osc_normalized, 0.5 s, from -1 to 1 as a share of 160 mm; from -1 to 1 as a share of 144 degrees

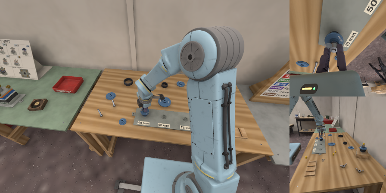R 413 239 78, -1 0 -100, -85 -53 1, 19. Base. Camera 17 194 653, 65 8 -76, 12 -99 0

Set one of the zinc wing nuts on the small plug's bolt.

[0.002, 0.052, -0.007, -0.002, -0.001, -0.373, 1.00, 0.000, 0.000, 0.000]
